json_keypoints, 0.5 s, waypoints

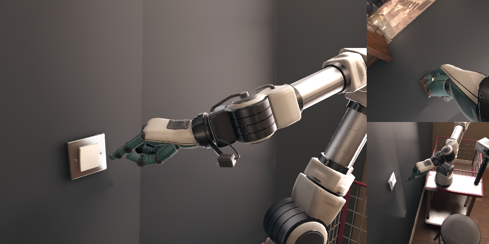R 599 -263 1250, 16 -54 -83, 61 -60 51, 0, tips 33 78 94, 28 107 124, 5 41 64, -10 38 59. Camera 976 278 1556, -64 -71 -31, -75 67 1
{"arm": {"points": [579.2, -198.0, 1348.9, 592.4, -256.5, 1244.5, 604.6, -268.6, 1254.7], "thumb": [32.8, 78.2, 94.5], "index": [28.1, 106.6, 123.9], "middle": [5.3, 40.6, 64.2], "ring": [-9.8, 37.9, 59.1]}}

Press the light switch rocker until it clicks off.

{"arm": {"points": [590.0, -213.3, 1319.6, 601.9, -290.5, 1227.9, 612.9, -301.3, 1240.7], "thumb": [32.9, 78.1, 94.5], "index": [29.0, 111.1, 121.3], "middle": [5.3, 40.2, 64.3], "ring": [-9.5, 37.2, 59.3]}}
